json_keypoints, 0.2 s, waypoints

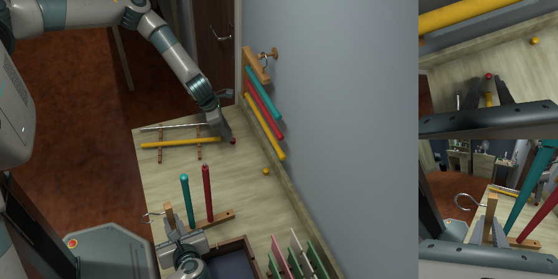R 410 -193 113, -9 89 -45, 99 10 0, 19. L 689 142 49, 36 -6 -93, -17 -99 0, 37. Base. Camera 428 -739 1029, 14 66 -74, 96 -27 -6
{"right": {"points": [420.6, -300.0, 166.5, 390.1, -195.3, 112.8, 429.2, -191.3, 112.8]}, "left": {"points": [645.9, 149.1, 160.6, 684.7, 113.9, 49.0, 694.2, 169.9, 49.1]}, "base": [0.0, 0.0, 0.000]}

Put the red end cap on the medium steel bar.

{"right": {"points": [421.6, -299.4, 166.5, 399.8, -194.3, 112.0, 419.7, -192.0, 112.1]}, "left": {"points": [656.6, 146.8, 138.8, 694.7, 111.2, 27.1, 703.8, 167.2, 26.7]}, "base": [0.1, -0.2, 0.000]}
